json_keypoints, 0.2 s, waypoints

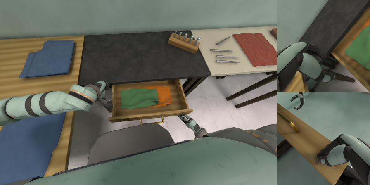R 206 -312 695, 77 37 -53, 47 23 85, 0, tips 12 34 105, 17 42 105, 4 38 102. L 367 84 861, 0 0 -100, -97 24 0, 44, tips 13 -11 105, 18 -68 105, 3 -68 105. Base. Camera 121 -15 1344, 41 -12 -90, -21 -98 3
{"right": {"points": [114.0, -356.9, 758.3, 201.1, -314.7, 686.8, 210.6, -310.1, 703.8], "thumb": [12.3, 34.3, 104.6], "index": [17.5, 42.1, 105.5], "middle": [3.8, 38.0, 102.5]}, "left": {"points": [366.9, 84.4, 980.8, 335.5, 91.9, 860.8, 397.9, 76.3, 860.7], "thumb": [12.8, -10.8, 104.7], "index": [18.1, -67.8, 104.9], "middle": [3.3, -67.8, 105.2]}, "base": [0.0, 0.0, 0.000]}

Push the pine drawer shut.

{"right": {"points": [145.2, -359.4, 759.0, 232.1, -317.6, 686.9, 241.8, -312.9, 704.3], "thumb": [12.6, 39.1, 103.1], "index": [17.8, 39.1, 104.8], "middle": [3.3, 42.5, 105.1]}, "left": {"points": [364.4, 85.3, 981.6, 333.1, 92.8, 861.6, 395.5, 77.1, 861.6], "thumb": [13.0, -10.1, 104.4], "middle": [3.3, -67.9, 105.1]}, "base": [-0.5, 0.2, 0.000]}
